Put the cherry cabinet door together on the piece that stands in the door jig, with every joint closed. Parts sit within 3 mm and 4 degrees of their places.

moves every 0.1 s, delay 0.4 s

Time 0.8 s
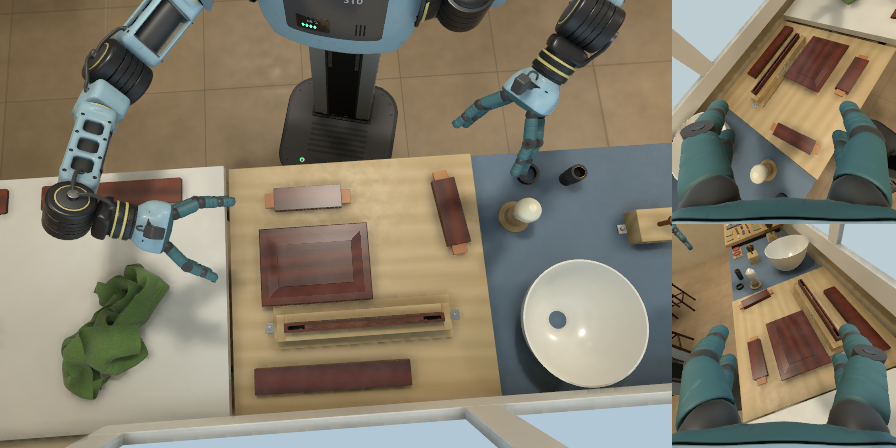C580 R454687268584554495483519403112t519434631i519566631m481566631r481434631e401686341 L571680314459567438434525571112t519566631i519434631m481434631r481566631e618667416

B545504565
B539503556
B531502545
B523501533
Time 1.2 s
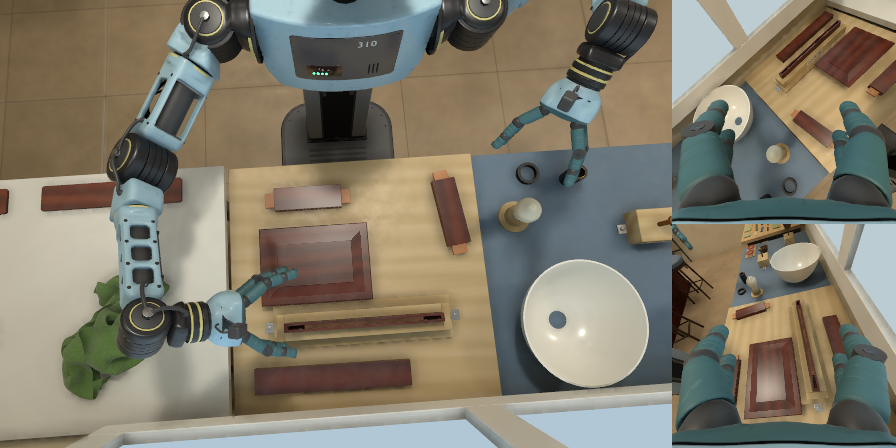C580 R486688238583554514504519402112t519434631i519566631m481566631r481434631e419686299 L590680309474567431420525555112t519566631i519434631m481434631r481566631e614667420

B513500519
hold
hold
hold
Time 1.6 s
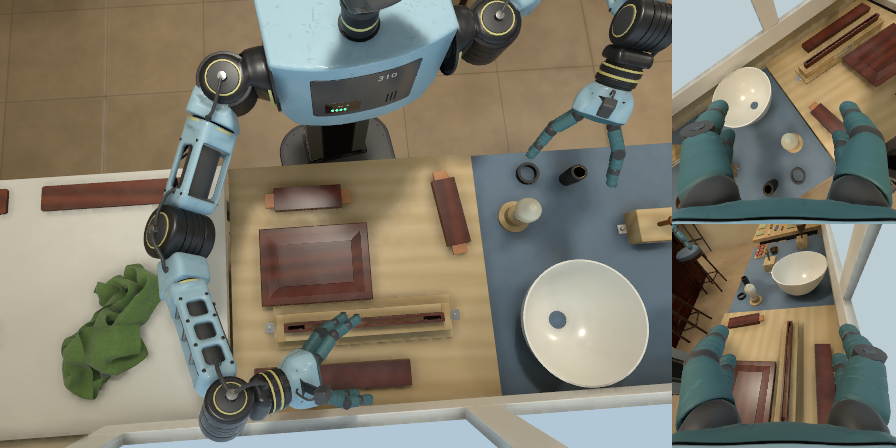C580 R510688224580554526518519404112t519434631i519566631m481566631r481434631e434686274 L603680309484567428413525543112t519566631i519434631m481434631r481566631e610667422

hold
hold
hold
hold
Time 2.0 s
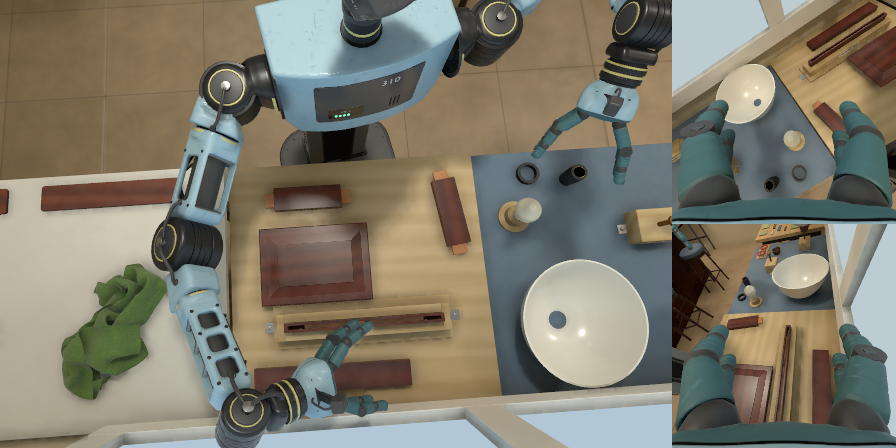C580 R511687224580554526519519404112t519434631i519566631m481566631r481434631e435686272 L603679310485567428413525542112t519566631i519434631m481434631r481566631e610667422

hold
hold
hold
hold
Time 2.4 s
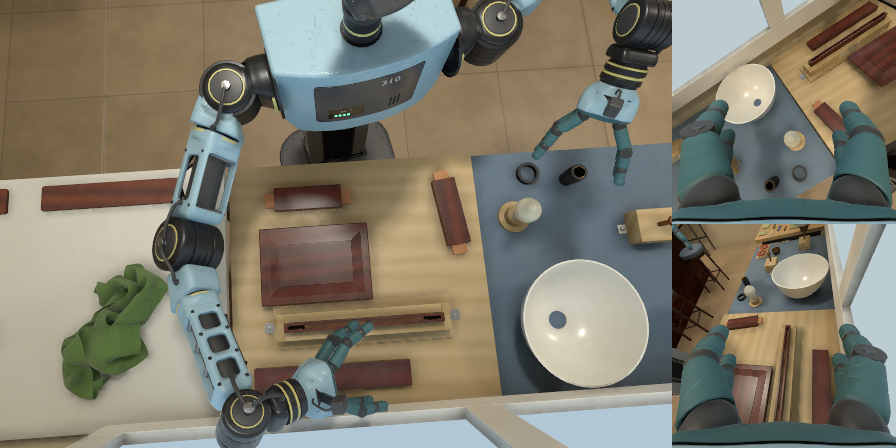C580 R512688223580554526519519404112t519434631i519566631m481566631r481434631e436686272 L604680309485567428413525542112t519566631i519434631m481434631r481566631e610667421

R495507499498502503500t500509500i500491500m500491500r500509500
R491517496495504506500t500506501i500494502m500494502r500506502
R484530493490508512500t500516504i500475505m500475505r500525505
R479541491486510517500t500503499i500497499m500497499r500503499
R475551489482511521500i500501498m500501498r500499498
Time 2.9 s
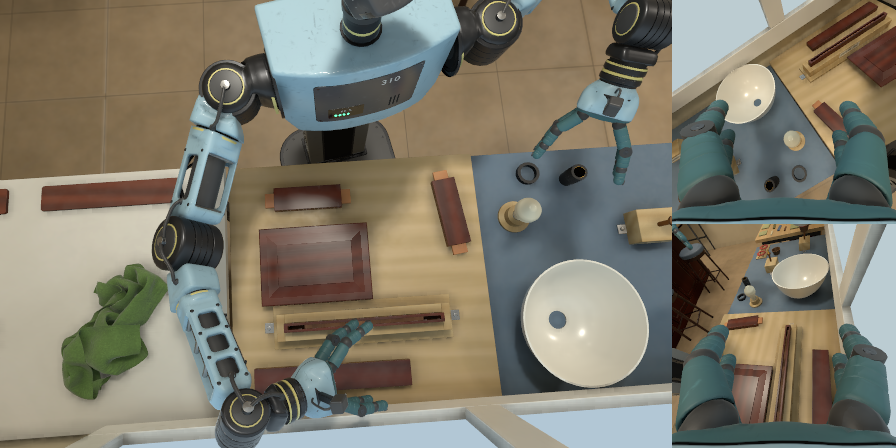C580 R512688223580554526519519404112t519434631i519566631m481566631r481434631e435686272 L604680309485567428413525542112t519566631i519434631m481434631r481566631e610667421

R473559489480510523500t500497497i500507496m500507496r500493496
R472563489479509523500t500501499i500501498m500501498r500499498
R473565489480507523500t500513502i500482502m500482502r500518502
R474566490481504523500t500502500i500498500m500498500r500502500
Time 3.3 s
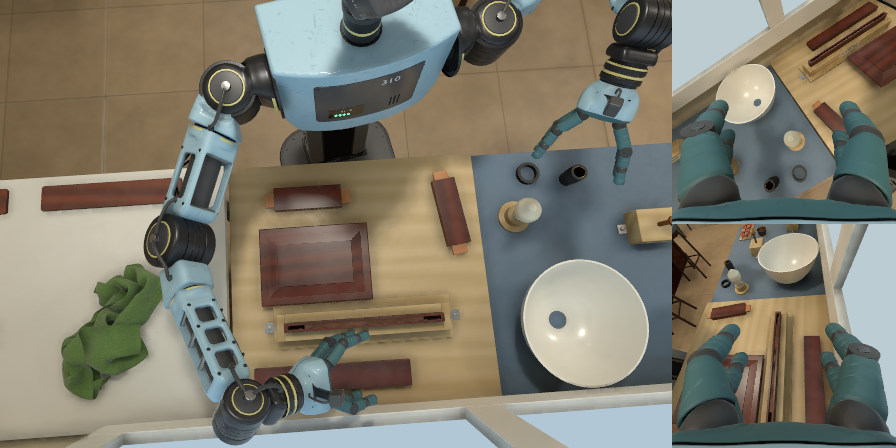C580 R507698220573567512508509401089t519446633i519551634m481551634r481449634e428689275 L604680309485567428413525542112t519566631i519434631m481434631r481566631e610667421

R475567491482503523500
R477564493483502523500
R480560495485501522500
R485549496488500519500t500499500
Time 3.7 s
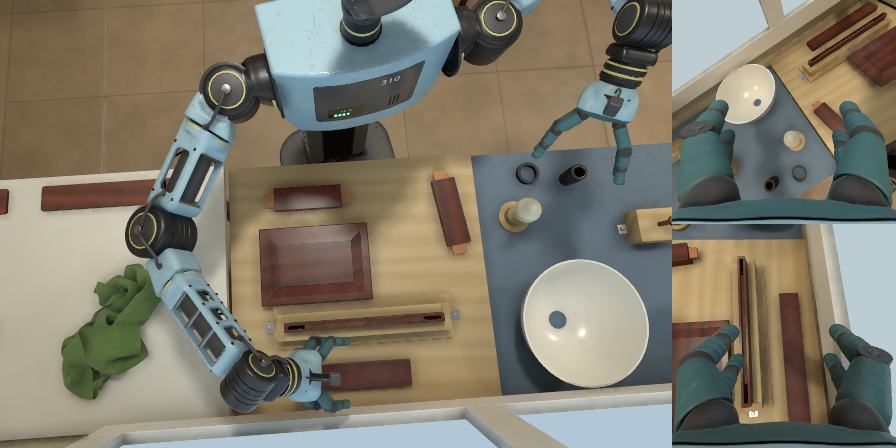C580 R498720215554584488499487401082t519451632i519549633m481549633r481451633e420692280 L604680309485567428413525542112t519566631i519434631m481434631r481566631e610667421

R490536497491501515500t500499500
R495521498494501510500
R498510500
R499503501499500502500
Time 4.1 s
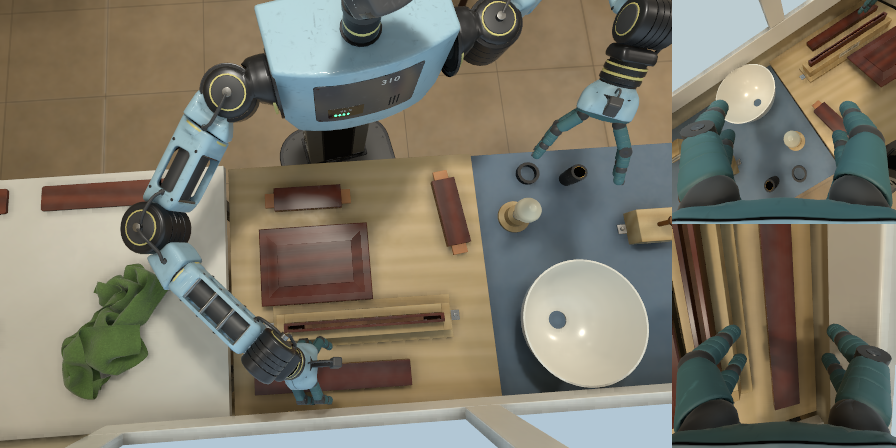C580 R490741212530591471503468405090t519447631i519553631m481553631r481447631e418696282 L604680309485567428413525542112t519566631i519434631m481434631r481566631e610667421

hold
hold
hold
hold
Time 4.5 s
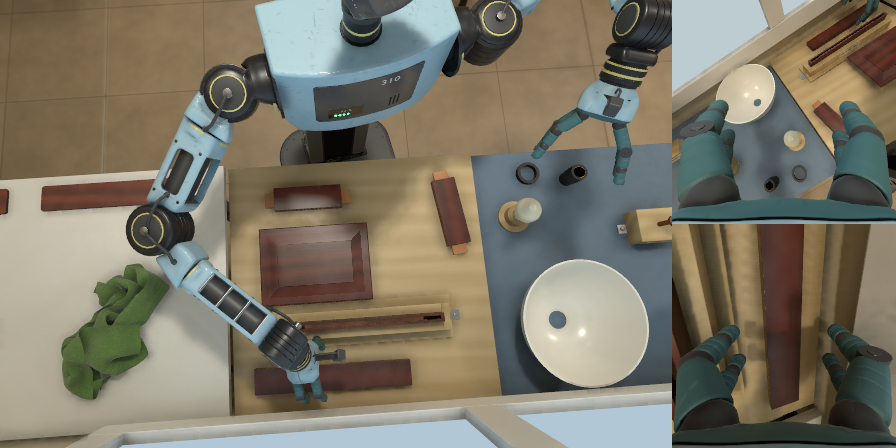C580 R488749211520591464506463407091t519446631i519554631m481554631r481446631e419697281 L604680309485567428413525542112t519566631i519434631m481434631r481566631e610667421

hold
R499499501
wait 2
R500504500504500500500t500505500i500496500m500496500r500504500
R500509498509500500500
R501514495514500501500t500505500i500496500m500496500r500504500
R501517493516500501500t500505500i500496500m500496500r500504500
R501518492516500501500t500505500i500496500m500496500r500504500
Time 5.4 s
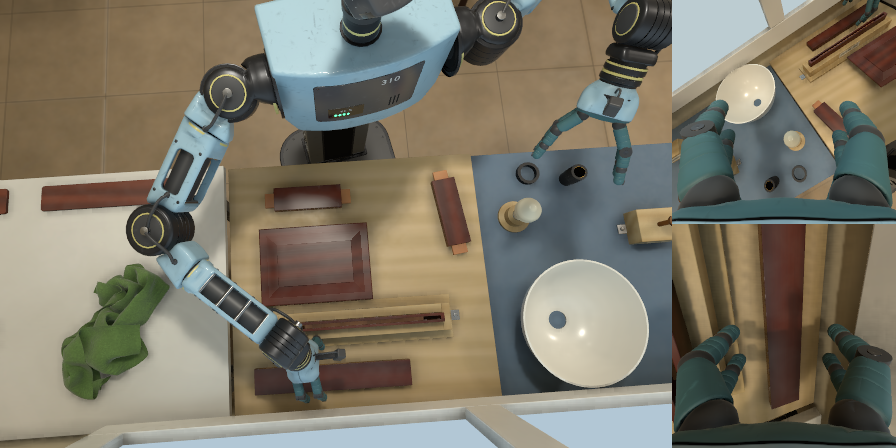C580 R488749211520591465506463407091t519446631i519554631m481554631r481446631e420697281 L604680309485567428413525542112t519566631i519434631m481434631r481566631e610667421

R501518491516500501500t500505500i500496500m500496500r500504500
R500516491514500501500t500505500i500496500m500496500r500504500
R500514491512500501500t500505500i500496500m500496500r500504500
R500511492509500501500t500505500i500496500m500496500r500504500
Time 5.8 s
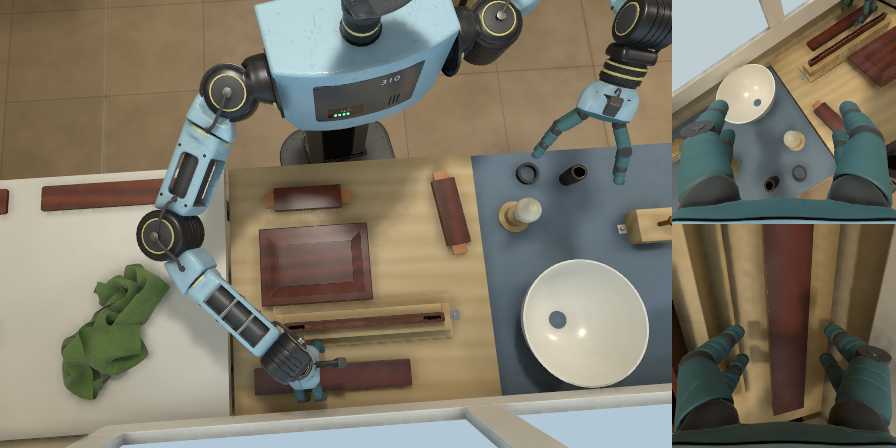C580 R488754210519596479506478403080t519453631i519549631m481549631r481451631e428698278 L604680309485567428413525542112t519566631i519434631m481434631r481566631e610667421

R500508494507500501500t500505500i500496500m500496500r500504500
R500505497505500501500t500505500i500496500m500496500r500504500
Rt500505500i500495500m500495500r500505500
Rt500505500
